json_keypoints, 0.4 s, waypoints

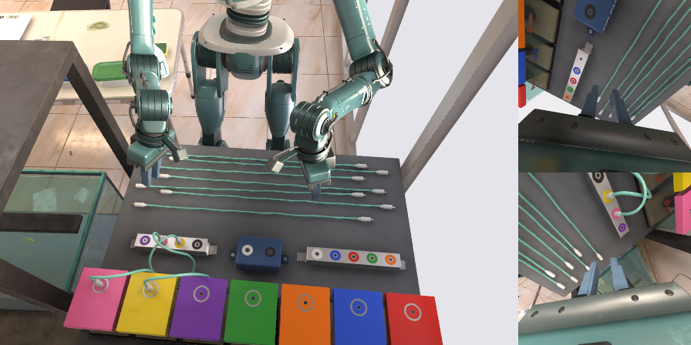R 534 -153 169, 25 -22 -94, 90 -29 31, 22. L 535 234 178, 13 16 -98, -95 -26 -17, 22. Base. Camera 941 153 881, -53 -6 -85, -10 100 -1
{"right": {"points": [503.3, -126.4, 282.3, 514.6, -146.5, 162.6, 552.8, -159.0, 175.8]}, "left": {"points": [518.8, 215.8, 295.3, 514.6, 229.1, 174.2, 554.9, 239.9, 181.4]}, "base": [0.0, 0.0, 0.000]}

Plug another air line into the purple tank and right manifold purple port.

{"right": {"points": [503.1, -125.9, 282.3, 514.3, -146.1, 162.6, 552.5, -158.5, 175.8]}, "left": {"points": [518.5, 216.2, 295.2, 514.3, 229.4, 174.1, 554.7, 240.2, 181.3]}, "base": [-2.5, 37.0, -0.167]}
